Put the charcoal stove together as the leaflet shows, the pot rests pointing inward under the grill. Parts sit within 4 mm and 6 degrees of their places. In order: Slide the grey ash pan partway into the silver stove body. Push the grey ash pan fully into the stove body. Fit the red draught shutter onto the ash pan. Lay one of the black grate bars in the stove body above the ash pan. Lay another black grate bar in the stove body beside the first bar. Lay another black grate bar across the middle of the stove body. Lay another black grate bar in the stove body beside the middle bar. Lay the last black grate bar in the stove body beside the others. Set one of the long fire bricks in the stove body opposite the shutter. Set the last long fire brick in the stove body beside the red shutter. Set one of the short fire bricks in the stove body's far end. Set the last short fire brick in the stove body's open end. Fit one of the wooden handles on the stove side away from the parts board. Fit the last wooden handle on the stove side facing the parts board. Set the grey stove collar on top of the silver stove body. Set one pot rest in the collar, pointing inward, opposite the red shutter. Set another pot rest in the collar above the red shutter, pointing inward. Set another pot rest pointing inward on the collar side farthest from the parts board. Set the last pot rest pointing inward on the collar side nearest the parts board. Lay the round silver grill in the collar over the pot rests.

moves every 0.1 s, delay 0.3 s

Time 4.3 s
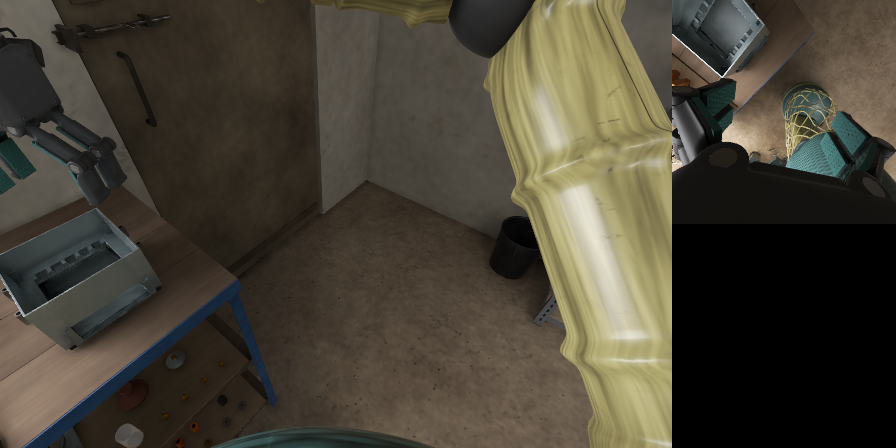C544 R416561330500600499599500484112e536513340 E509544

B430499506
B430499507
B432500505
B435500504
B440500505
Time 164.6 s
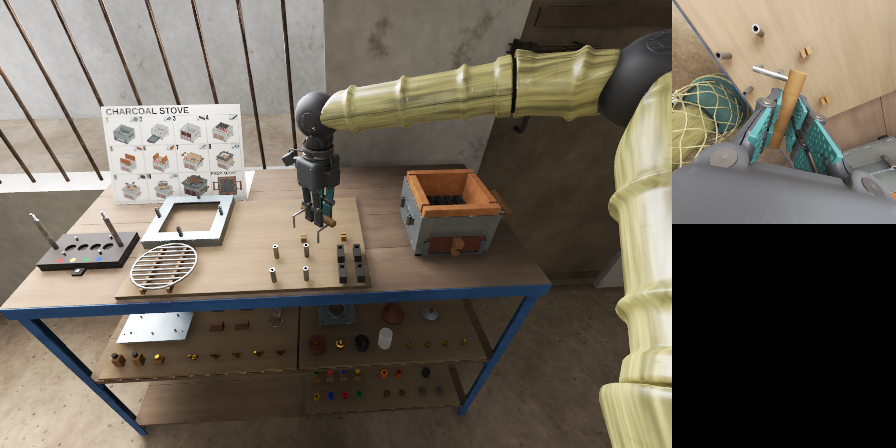C540 R488619404498600496562504578016e595532358 E491539

R517494510500469500500e512508498
R516494510501468499500e511507498
R516494509501468499500e511506497
R516493509501468500500e511506497
R517493510501468500500e512506496
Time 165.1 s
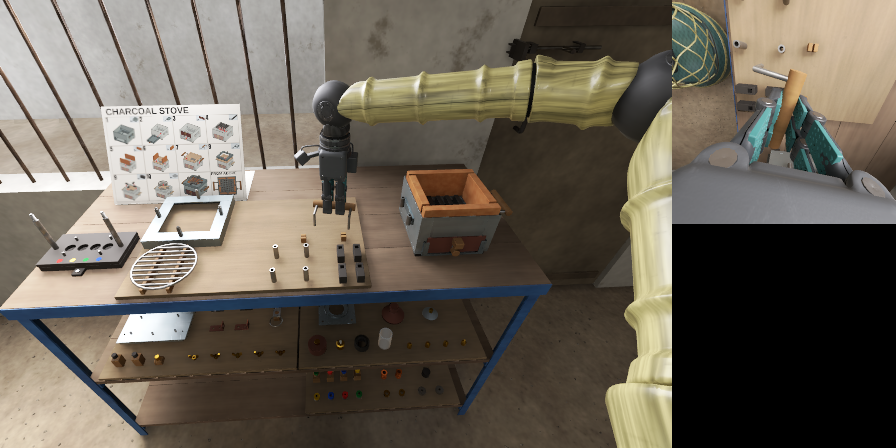C540 R498616410501600497502503600016e603538357 E491539

R517494511501469500500e511507497
R517495510501469500500e511507497
R516494510501468500500e510506497
R517494509500468500500e510505496
R517494509500468500500e510506496
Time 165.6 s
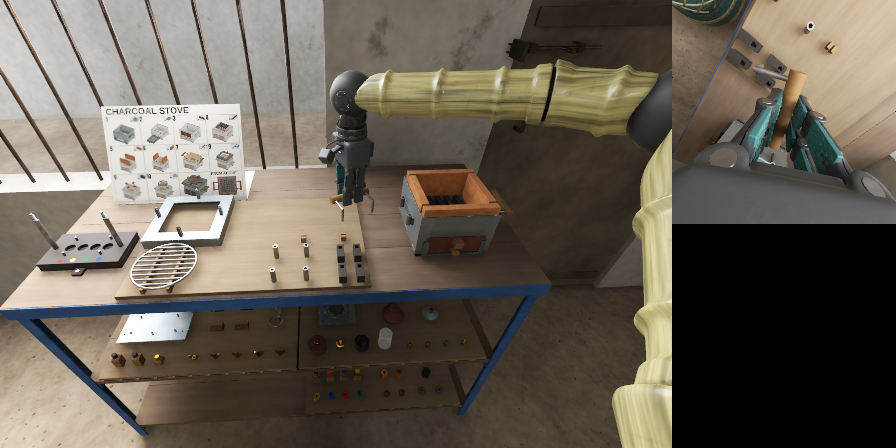C540 R507612415502600499446502584016e609541355 E491539

R516493510501469500500e510505496
R516493510501469500500e509506497
R517493510500468500500e509506497
R518494511500468500500e509505496
R520495512500470500500e510507496
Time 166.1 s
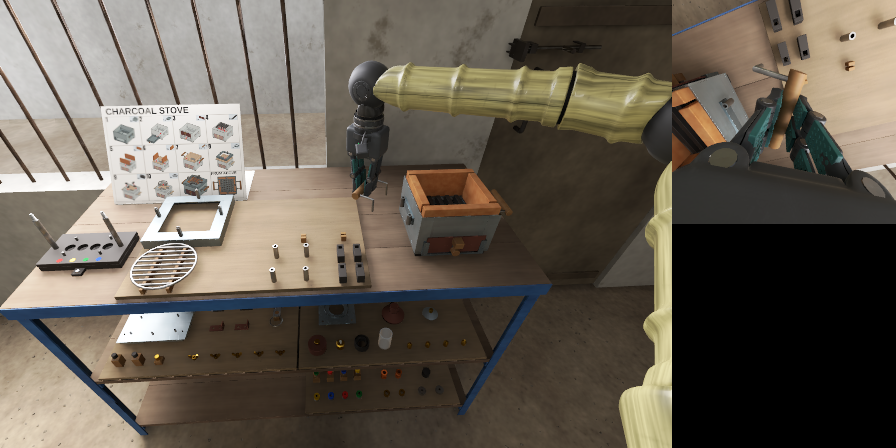C540 R515609420501600500411501545016e614543353 E491539

R524501512500478500500
R526511512500487500500
R521522509501494500500
R514529504e509514498
R508525501e507514499
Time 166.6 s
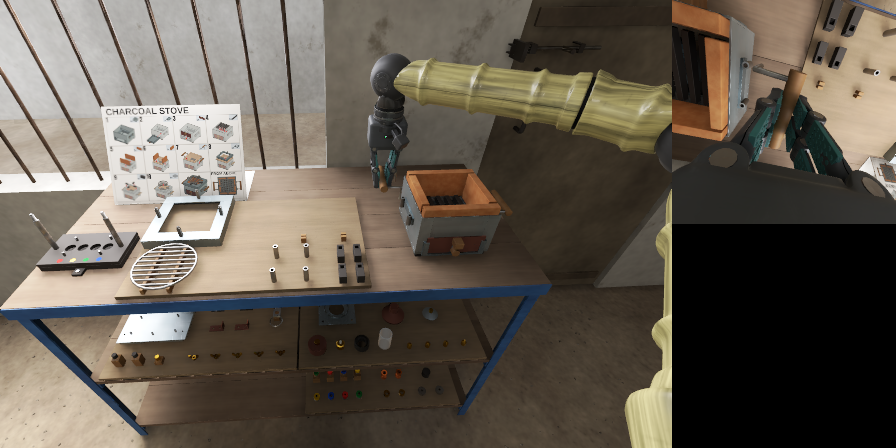C540 R528609427501600500400501495016e621548351 E491539

R505515500
R502506499
hold
hold
hold
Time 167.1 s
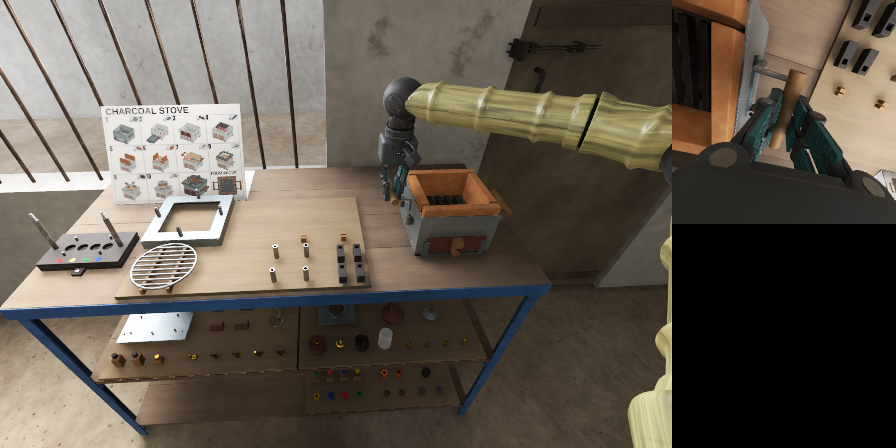C540 R533620428501600500400501494016e624553350 E491539

R499499500
hold
hold
R498499499
hold
R499499500
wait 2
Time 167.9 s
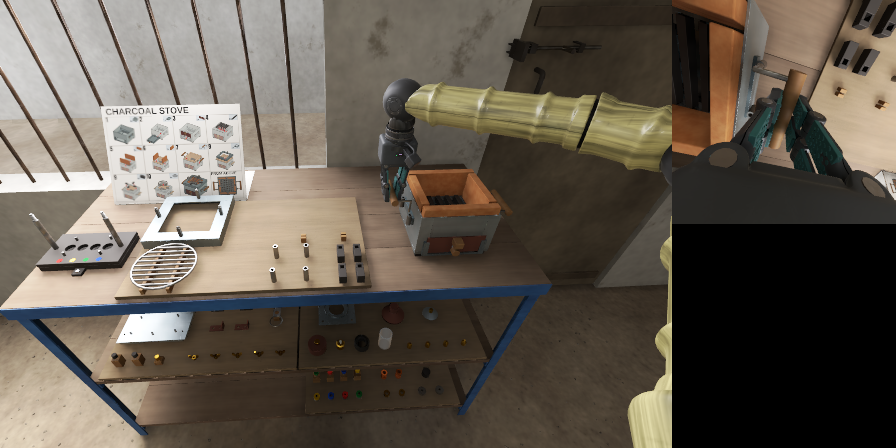C540 R532620428501600500400501494016e623553350 E491539

R500500500
R501502501500500499500
R502504501
R503504501499499499500
R503504501
R501505501
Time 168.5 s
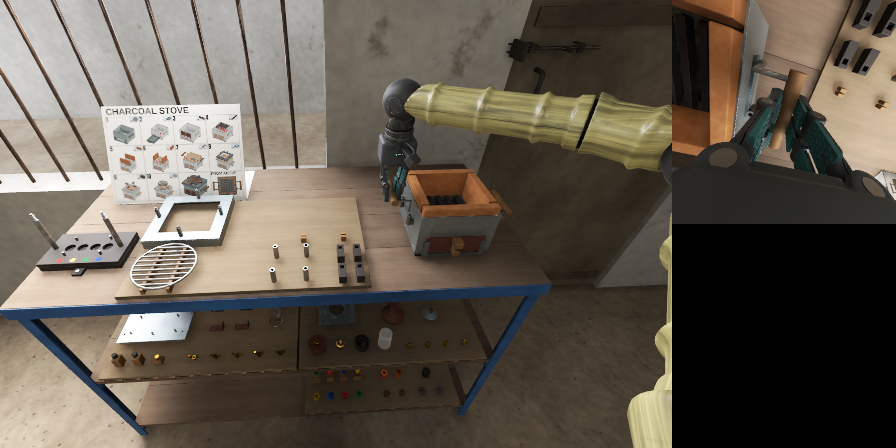C540 R533620429501600500400501494016e623553350 E491539

R500506500
R499505500
R500505500
R500505499
R500505499
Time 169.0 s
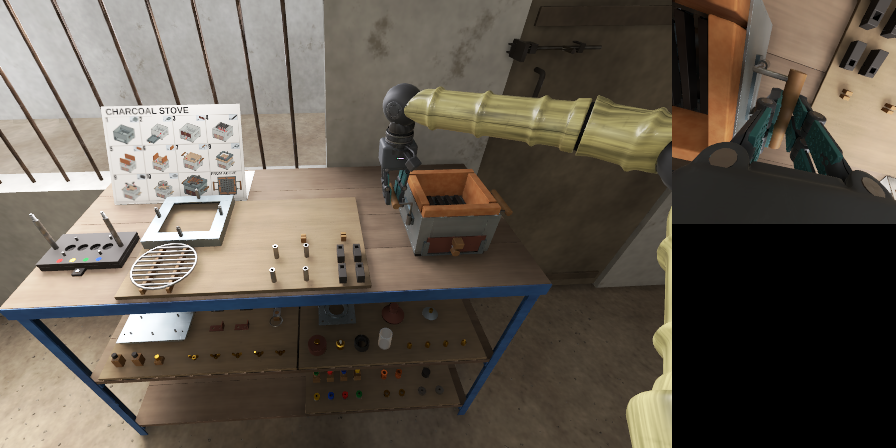C540 R534623429502600499400502493016e623554351 E491539

R499505500
R499505500
R499505500
R500505499
R500505499
